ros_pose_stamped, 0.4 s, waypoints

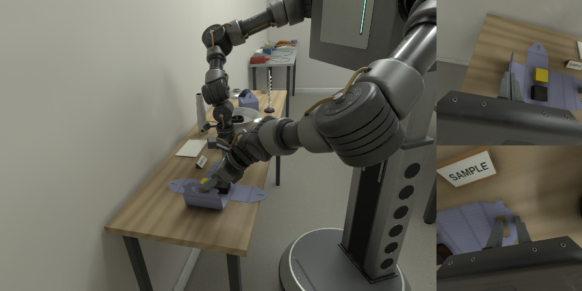R 445 -214 12, 0 0 -100, -53 -85 0, 26. L 575 61 103, 60 -37 -71, -53 -85 0, 1. Base. Camera 664 738 576, -17 -87 -45, -97 23 -9
right_pose: {position: {x: 0.4453, y: -0.2136, z: 0.0120}, orientation: {x: 0.961, y: -0.277, z: -0.001, w: 0.001}}
right_gripper: {position: 0.0257}
left_pose: {position: {x: 0.5749, y: 0.0613, z: 0.1031}, orientation: {x: 0.889, y: -0.254, z: 0.367, w: 0.103}}
left_gripper: {position: 0.0006}
base: {forward: 0.0000, left: 0.0000, turn_left: 0.000}

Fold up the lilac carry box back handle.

right_pose: {position: {x: 0.4454, y: -0.2136, z: 0.0209}, orientation: {x: 0.961, y: -0.278, z: 0.000, w: -0.001}}
right_gripper: {position: 0.0258}
left_pose: {position: {x: 0.5751, y: 0.0616, z: 0.1030}, orientation: {x: 0.889, y: -0.254, z: 0.366, w: 0.102}}
left_gripper: {position: 0.0005}
